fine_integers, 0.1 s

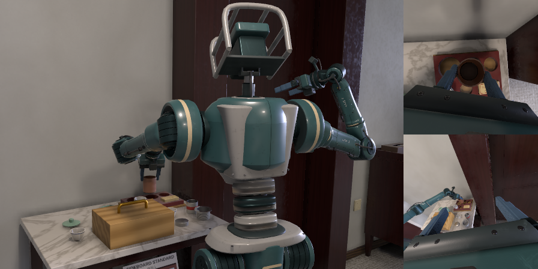R 294 -322 537, 82 45 -35, 45 -89 -10, 110. L 670 126 129, 44 -3 -90, -9 -100 -1, 60. Base. Camera -993 595 582, 91 -39 -14, -40 -92 2
29361,-32241,53658,-22842,-4679,-15456,11000,67047,12625,12947,30484,-1374,7040,6026,0,0,0

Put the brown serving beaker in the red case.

29343,-32238,53662,-22829,-4687,-15455,11000,68695,11419,10826,30278,-2145,7154,5491,-8,13,0
